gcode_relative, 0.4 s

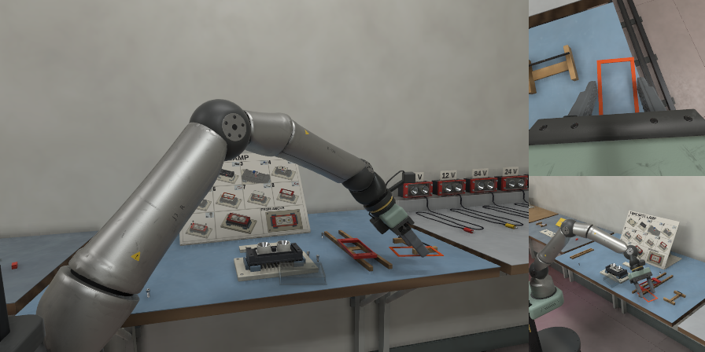R 294 -669 54, -13 -61 -78, -98 21 0, 58. Base. Camera -323 -203 318, 98 -17 -13, -17 -98 -3

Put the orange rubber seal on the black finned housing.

G91 G1 X0.0 Y-0.3 Z13.9 A0.0 B0.0 C0.0 S51.0
